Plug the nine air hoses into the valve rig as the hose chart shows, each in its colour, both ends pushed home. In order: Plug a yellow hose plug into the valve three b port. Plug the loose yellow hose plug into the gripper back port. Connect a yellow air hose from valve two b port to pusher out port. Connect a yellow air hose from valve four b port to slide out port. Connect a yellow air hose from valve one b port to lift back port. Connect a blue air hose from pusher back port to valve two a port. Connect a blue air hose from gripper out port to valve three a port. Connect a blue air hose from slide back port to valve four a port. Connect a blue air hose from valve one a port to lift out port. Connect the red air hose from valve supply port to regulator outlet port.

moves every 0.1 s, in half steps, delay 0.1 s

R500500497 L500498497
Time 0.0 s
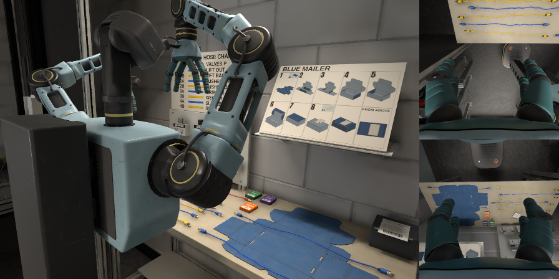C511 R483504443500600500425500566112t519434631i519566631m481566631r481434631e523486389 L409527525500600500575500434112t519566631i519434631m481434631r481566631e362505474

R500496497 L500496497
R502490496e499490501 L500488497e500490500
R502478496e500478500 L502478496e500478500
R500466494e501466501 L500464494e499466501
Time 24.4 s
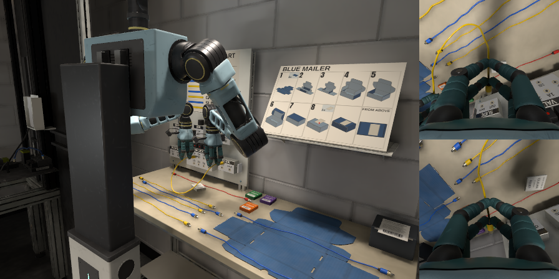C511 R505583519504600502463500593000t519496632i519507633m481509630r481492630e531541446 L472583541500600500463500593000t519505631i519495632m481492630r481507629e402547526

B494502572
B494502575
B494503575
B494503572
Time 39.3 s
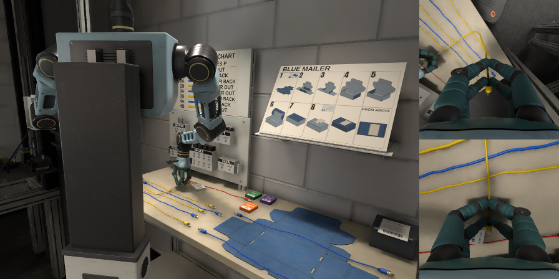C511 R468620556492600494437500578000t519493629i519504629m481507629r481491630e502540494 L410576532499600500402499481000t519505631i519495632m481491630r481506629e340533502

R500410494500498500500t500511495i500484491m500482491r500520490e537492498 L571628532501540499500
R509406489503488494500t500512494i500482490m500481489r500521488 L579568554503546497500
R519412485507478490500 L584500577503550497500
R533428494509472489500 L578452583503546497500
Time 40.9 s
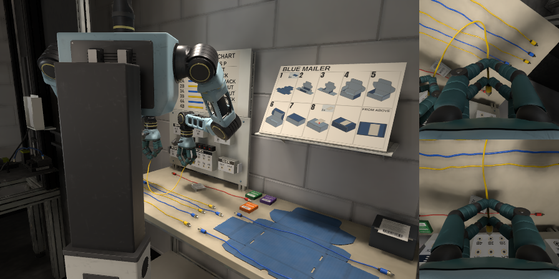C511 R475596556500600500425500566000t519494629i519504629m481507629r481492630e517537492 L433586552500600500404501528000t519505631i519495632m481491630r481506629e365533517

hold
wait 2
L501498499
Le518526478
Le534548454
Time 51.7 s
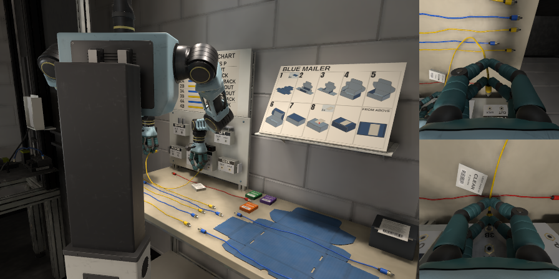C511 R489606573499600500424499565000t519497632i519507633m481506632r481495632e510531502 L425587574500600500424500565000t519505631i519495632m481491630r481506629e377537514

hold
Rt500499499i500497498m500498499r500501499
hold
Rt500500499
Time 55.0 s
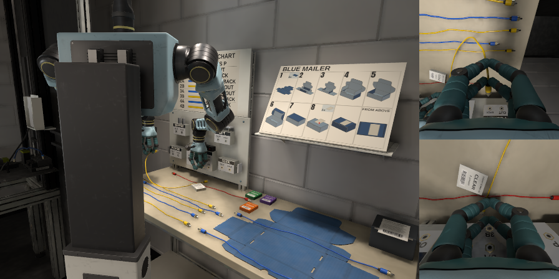C511 R489605573499600500424499565000t519496631i519506632m481505631r481495632e511532501 L425586573500600500424500565000t519505631i519495632m481490630r481505628e376537514

R495494491t500514493i500477487
R500496497
R503498503i500478487
R504498504t500513493i500478488r500521488
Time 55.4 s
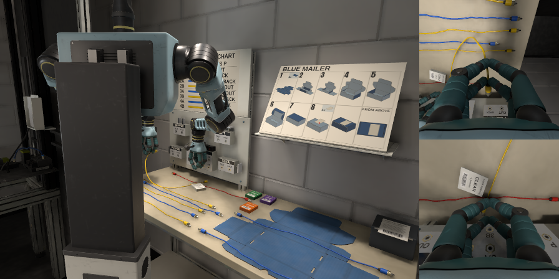C511 R488605572500600500424499565000t519496631i519506632m481505631r481495632e511532500 L425586573500600500424500565000t519505631i519495632m481490630r481505628e376537514

R504498504
Rr500522488
Ri500478487
hold
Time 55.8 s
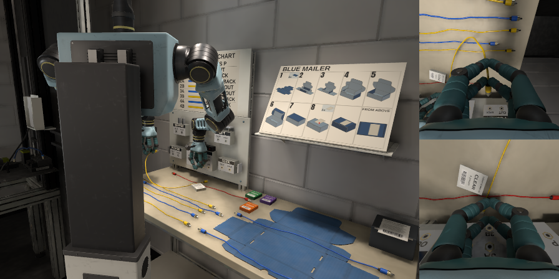C511 R489605573499600500424499565000t519496631i519506632m481505631r481494632e511532501 L425586573500600500424500565000t519505631i519495632m481490630r481505628e376537514

hold
hold
hold
hold
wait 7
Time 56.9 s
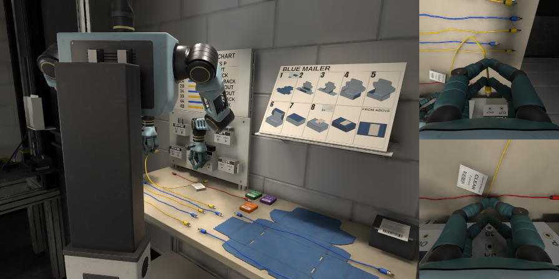C511 R489605573499600500424499565000t519496631i519506632m481505631r481494632e511532501 L425586573500600500424500565000t519505631i519495632m481490630r481505628e376537514

hold
hold
hold
hold
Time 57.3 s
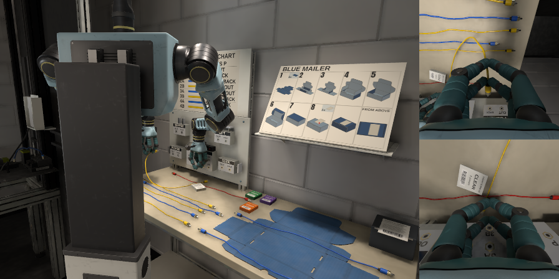C511 R489605573499600500424499565000t519496631i519506632m481505631r481494632e511532501 L425586573500600500424500565000t519505631i519495632m481490631r481505628e376537514

hold
hold
hold
hold
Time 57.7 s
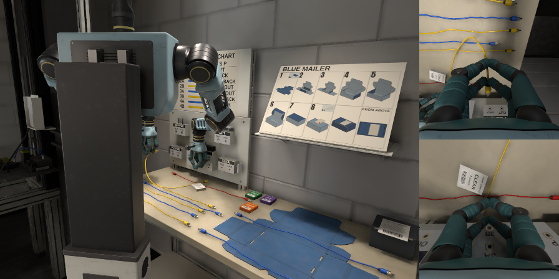C511 R489605573499600500424499565000t519496631i519506632m481505631r481494632e511532501 L425586573500600500424500565000t519505631i519495632m481490631r481505628e376537514

hold
hold
Lm500522488r500483491
hold
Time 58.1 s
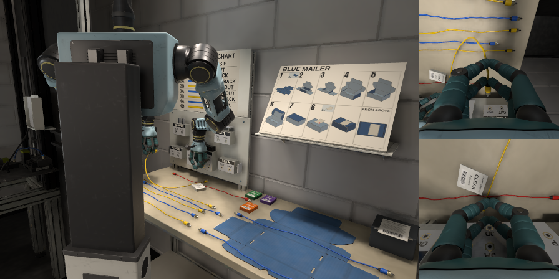C511 R489605573499600500424499565000t519496631i519506632m481505631r481494632e511532501 L425586573500600500424500565000t519505631i519495632m481490631r481505628e376537514

hold
hold
hold
hold
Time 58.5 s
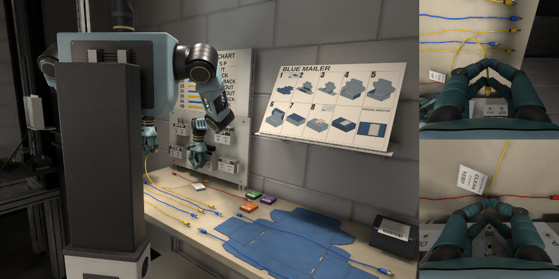C511 R489605573499600500424499565000t519496631i519506632m481505631r481494632e511532501 L425586573500600500424500565000t519505631i519495632m481490631r481504628e376537514

hold
hold
hold
hold
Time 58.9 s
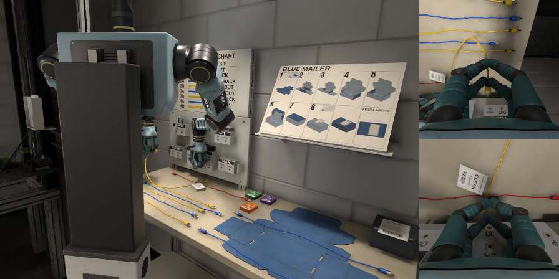C511 R489605573499600500424499565000t519496631i519506632m481505631r481494632e511532501 L425586573500600500424500565000t519505631i519495632m481490631r481504628e376537514

hold
hold
hold
hold
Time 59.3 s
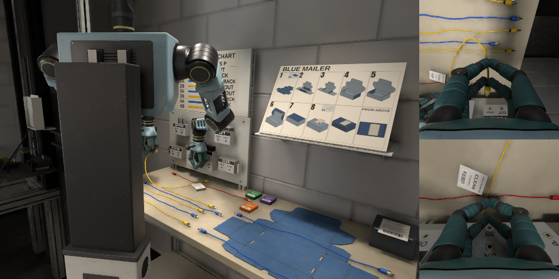C511 R489605573499600500424499565000t519496631i519506632m481505631r481494632e511532501 L425586573500600500424500565000t519505631i519495632m481490631r481504628e376537514

hold
hold
hold
hold
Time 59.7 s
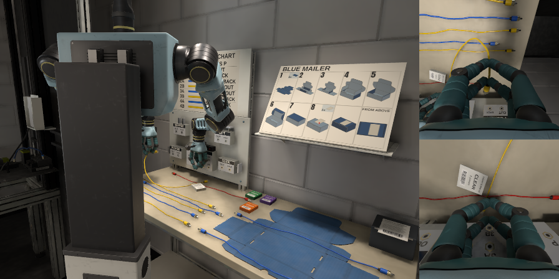C511 R489605573499600500424499565000t519496631i519506632m481505631r481494632e511532501 L425586573500600500424500565000t519505631i519495632m481491630r481504628e376537514

hold
hold
hold
hold
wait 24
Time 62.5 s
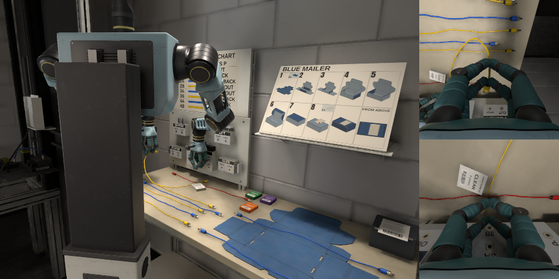C511 R489605573499600500424499565000t519496631i519506632m481505631r481494632e511532501 L425586573500600500424500565000t519505631i519495632m481491630r481504628e376537514

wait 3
R488496484t500512494i500480489m500481489r500520489 L475472485500478500500
R475492468t500504497i500490494m500491494r500509494 L447444470500456500500e468520475
R462492457500502500500t500493499i500504498m500505498r500496498 L425420453500434500500e457528461
R453492451497506503500t500489500i500509499m500510500r500490499 L417414436500424500500e444522459
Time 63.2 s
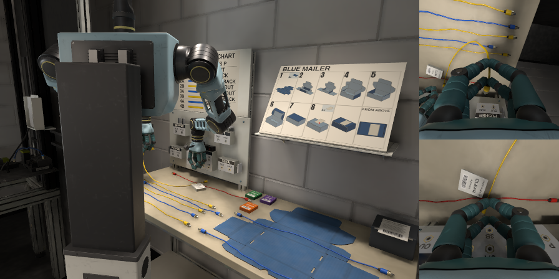C511 R486604570499600500424499565000t519495631i519506631m481505631r481494631e512533500 L420581570500600500415500552000t519505631i519495632m481491630r481504628e373539512

R448496451496512504500i500509500r500491500 L426418408500418500500e405500472
R443498455493516507500m500507501 L442432381499420501500e375476481
R443500457493516507500 L463450362497428500500e373464483
R447500462491516508500 L474464356496436501500e396464477
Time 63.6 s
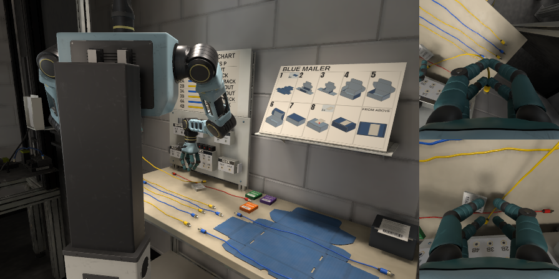C511 R477604562497600498429499571014t519485631i519515631m481515631r481485631e512537495 L408567554500600503400500506000t519505631i519495632m481491630r481504628e358540505

R456500465493514507500 L484472369494446500500e424472478
R463500469494512506500 L491478392494456500500e448476483
R477500478496508504500 L496486432494472500500e470486492
L498494466
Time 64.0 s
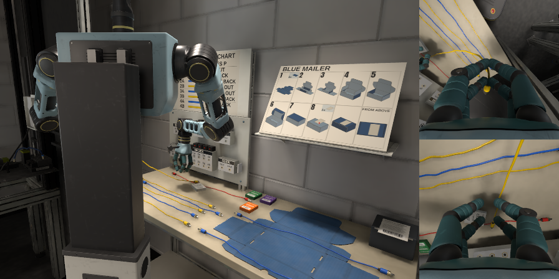C511 R469604556493600494436500577015t519484631i519515631m481516631r481485631e510539493 L405562533500600502403500475000t519505631i519495632m481491630r481504628e342535501

hold
hold
hold
hold
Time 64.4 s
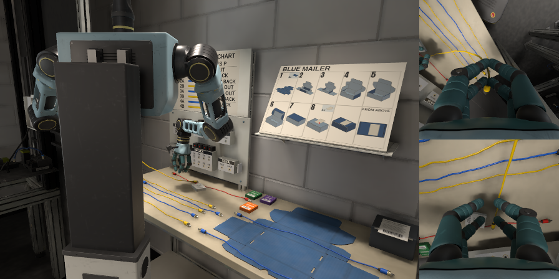C511 R468604556492599493437500577015t519484631i519515631m481516631r481484631e509540493 L405562530500600500404500471000t519505631i519495632m481491630r481504628e340534500

hold
R502500496 L502498496
L503498494
hold
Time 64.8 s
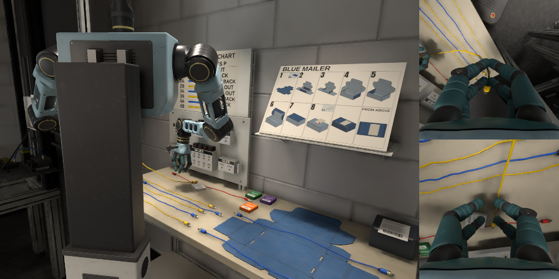C511 R468604555492599494436500577015t519484631i519515631m481516631r481484631e509540492 L405561530500600500404500472000t519505631i519495632m481491630r481504628e340534500

hold
hold
L492492486501490499500e490494496
L485486476501480499500e480490491
L486486477501482499500e482490492
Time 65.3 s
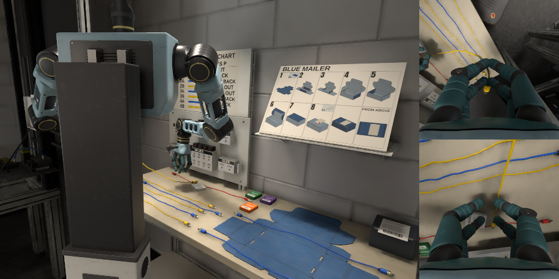C511 R468604555492599493436500577015t519484631i519515631m481516631r481484631e509540492 L405561529500600500405500470000t519505631i519495632m481491630r481504628e340534500

L493492487500490500500
hold
hold
hold
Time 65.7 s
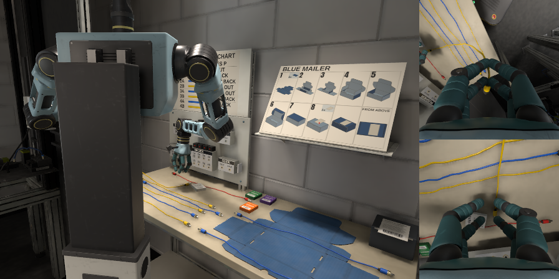C511 R468604555492599494436500577015t519484631i519515631m481516631r481484631e509540492 L403559527500600501407501463000t519505631i519495632m481491630r481504628e338533499

hold
hold
hold
hold
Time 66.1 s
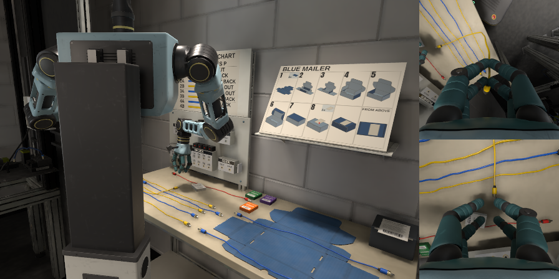C511 R468604555492599493436500577015t519484631i519515631m481516631r481484631e509540492 L403559527500600500407500463000t519505631i519495632m481491630r481504628e338533499

hold
hold
hold
R475498482500496500500
R449498466500494500500
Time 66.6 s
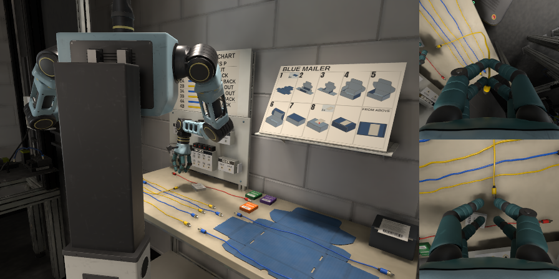C511 R468604555492599493436500577015t519484631i519515631m481516631r481484631e509540492 L403560527500600500407500463000t519505631i519495632m481491630r481504628e338533499

R429498457500490500500
R432498460501492501500
R454498472501494501500
R479500484
